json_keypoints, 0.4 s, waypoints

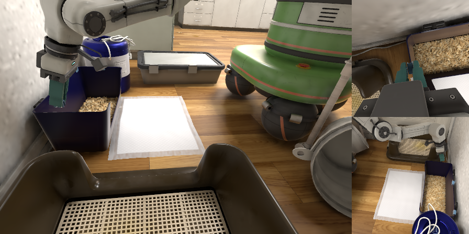R 854 247 198, 31 -1 -95, -2 -100 1, 15. Camera 629 732 437, -15 -84 -52, -99 14 6
{"arm": {"points": [817.2, 248.4, 311.9, 854.3, 264.5, 197.5, 853.5, 229.3, 197.8]}}

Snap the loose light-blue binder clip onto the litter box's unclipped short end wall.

{"arm": {"points": [825.6, 246.4, 289.0, 862.7, 255.3, 174.8, 862.3, 234.8, 174.9]}}
